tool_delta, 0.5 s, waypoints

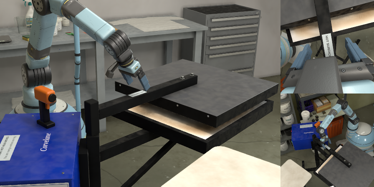R -7 578 1586, 37 87 34, 69 -1 -72, 94. Camera 757, 0 37 93, 100 -1 0

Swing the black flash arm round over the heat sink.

R500500471500500500500
